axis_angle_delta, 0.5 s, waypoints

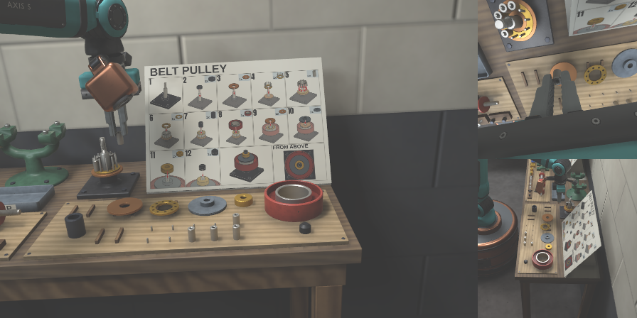R 681 144 157, 1 -1 -100, 72 -70 1, 12. Camera 195 -633 418, 69 63 -36, 66 -75 -5

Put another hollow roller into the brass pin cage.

position: -0.7 8.9 -0.3; rotation: 0.03 0.02 -1.00 11.7; gripper: 0.0
